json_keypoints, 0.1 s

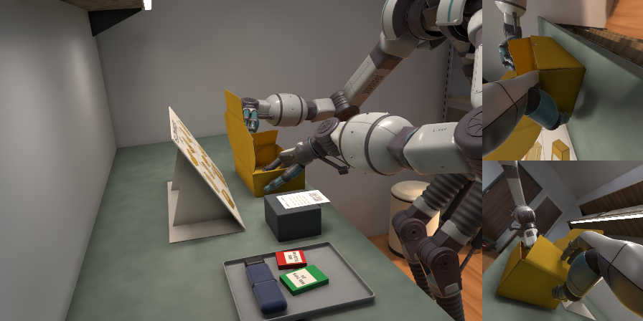R 680 -150 108, 16 74 -66, 3 66 75, 68, tips 21 14 153, 30 103 154, 5 102 154. L 651 112 32, 78 20 -60, -20 98 7, 8, tips 22 -44 153, 29 -73 154, 6 -72 154. Base. Camera 751 1185 489, -2 -95 -32, -100 5 -8
{"right": {"points": [661.4, -238.4, 187.4, 678.9, -179.2, 75.6, 681.5, -121.0, 141.2], "thumb": [21.1, 14.4, 152.8], "index": [29.6, 102.9, 154.2], "middle": [5.4, 102.2, 153.9]}, "left": {"points": [557.4, 87.9, 103.5, 647.9, 125.9, 33.1, 653.5, 98.8, 31.2], "thumb": [22.1, -44.1, 152.9], "index": [29.5, -73.1, 154.2], "middle": [6.4, -71.5, 154.2]}, "base": [0.0, 0.0, 0.000]}

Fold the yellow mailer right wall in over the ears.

{"right": {"points": [663.0, -231.8, 187.9, 679.1, -170.1, 78.7, 680.6, -116.8, 138.3], "thumb": [21.1, 19.5, 153.8], "index": [29.6, 99.0, 154.8], "middle": [5.4, 98.1, 154.4]}, "left": {"points": [555.7, 87.7, 97.4, 648.5, 124.3, 29.6, 653.4, 100.8, 28.0], "thumb": [22.2, -47.2, 152.7], "index": [29.4, -72.9, 154.1], "middle": [6.0, -70.7, 153.9]}}
